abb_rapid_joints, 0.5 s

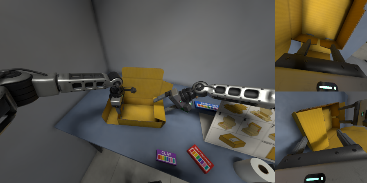R joints 72 63 -99 101 -54 38 -161, 430 -164 118, 13 73 -67, 11 66 74, 99. L joints 81 22 -103 86 -98 73 -33, 460 74 82, 1 0 -100, -99 16 -1, 66. Torso joints 469. Base. Head -4 45. Camera 118 -6 545, 71 -5 -70, -7 -100 0
T_ROB_R: MoveAbsJ [72.3,62.7,-99.2,101.0,-53.8,37.6,-161.0], vmax, fine, tool0;
T_ROB_R: g_MoveTo 99.4;
T_ROB_L: MoveAbsJ [81.2,22.3,-102.8,86.0,-97.6,73.1,-33.2], vmax, fine, tool0;
T_ROB_L: g_MoveTo 66.5;
Set_torso [468.6];
Set_base [0.0,0.0,0.0];
Set_head [-4.1,44.6];

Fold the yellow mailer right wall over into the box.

T_ROB_R: MoveAbsJ [78.4,58.1,-108.4,100.7,-64.6,35.4,-149.6], vmax, fine, tool0;
T_ROB_R: g_MoveTo 61.5;
T_ROB_L: MoveAbsJ [80.6,22.8,-103.2,86.6,-97.8,72.5,-32.9], vmax, fine, tool0;
T_ROB_L: g_MoveTo 67.4;
Set_torso [467.3];
Set_base [-0.1,0.0,0.0];
